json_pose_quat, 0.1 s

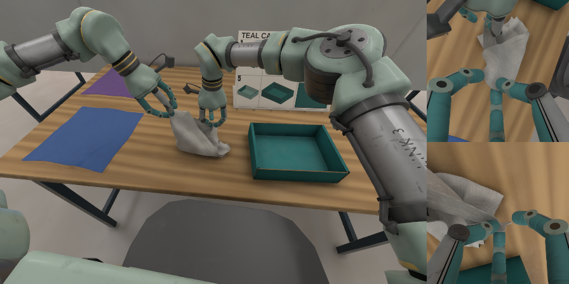R 552 85 861, 1 0 -100, 70 -71 1, 17, tips 0 -6 145, 26 15 146, -9 8 146. L 486 205 950, 8 -45 -89, -59 -74 33, 15, tips 0 5 145, 26 -15 147, -9 -8 147. Base. Head 9 49. Camera 104 14 1278, 65 10 -75, 15 -99 0
{"right": {"position": [0.552, 0.085, 0.861], "rotation": [0.002, 0.925, 0.379, 0.007], "gripper": 0.017, "thumb": [0.000, -0.006, 0.145], "index": [0.026, 0.015, 0.146], "middle": [-0.009, 0.008, 0.146]}, "left": {"position": [0.486, 0.205, 0.950], "rotation": [0.210, 0.926, -0.295, 0.107], "gripper": 0.015, "thumb": [0.000, 0.005, 0.145], "index": [0.026, -0.015, 0.147], "middle": [-0.009, -0.008, 0.147]}, "base": [0.000, 0.000, 0.000], "head": [0.149, 0.849]}

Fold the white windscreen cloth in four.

{"right": {"position": [0.543, 0.073, 0.899], "rotation": [0.009, 0.937, 0.349, 0.025], "gripper": 0.002, "thumb": [0.000, 0.000, 0.142], "index": [0.026, 0.016, 0.146], "middle": [-0.002, 0.001, 0.142]}, "left": {"position": [0.494, 0.218, 0.968], "rotation": [0.139, 0.943, -0.284, 0.101], "gripper": 0.000, "thumb": [0.000, 0.001, 0.143], "middle": [-0.001, -0.001, 0.141]}, "head": [0.152, 0.850]}
